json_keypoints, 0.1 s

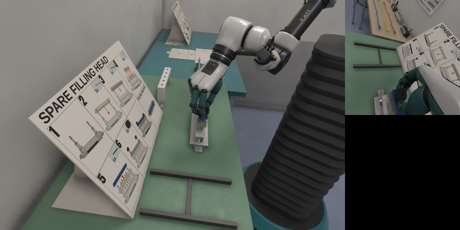R 560 -333 133, 0 2 -100, 98 -18 -1, 19, tips 8 30 123, 25 63 125, 7 65 125, -10 42 56, -22 41 51. Base. Camera 1023 -122 470, -66 -46 -59, -60 79 6
{"arm": {"points": [560.1, -335.9, 253.3, 540.3, -329.6, 133.5, 579.1, -336.8, 133.2], "thumb": [7.7, 29.8, 123.3], "index": [25.1, 62.9, 124.7], "middle": [7.1, 65.5, 125.1], "ring": [-10.0, 42.5, 55.7], "little": [-21.7, 41.4, 50.8]}, "base": [0.0, 0.0, 0.000]}

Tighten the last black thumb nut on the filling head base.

{"arm": {"points": [560.3, -335.2, 254.4, 548.1, -330.3, 134.5, 571.7, -336.6, 134.4], "thumb": [24.0, 66.7, 106.3], "index": [21.1, 45.4, 118.0], "middle": [5.1, 46.4, 116.7], "ring": [-10.1, 43.4, 55.4], "little": [-21.1, 41.0, 51.6]}}
